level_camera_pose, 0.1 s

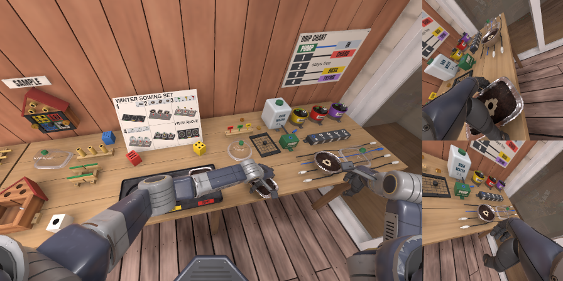R 476 535 251, 0 100 0, 57 0 82, 45, tips 15 20 124, 21 81 125, 4 80 125, -13 80 121, -28 112 97. L 229 694 342, 0 100 0, -81 0 -58, 96, tips 16 15 120, 22 -108 121, 4 -109 121, -14 -110 119, -28 -112 97. Base. Head 0 49. Camera 1549, 0 75 66, 100 0 0
R619634313500600500557500582045t500500500i500500500m500500500r500500500l500500500 L557673335500600500419500442096t500500500i500500500m500500500r500500500l500500500 B500500500 E500500

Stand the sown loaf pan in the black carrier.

Ri500501500 L557673336t496491503i500506502m500506501r500506502l501499500
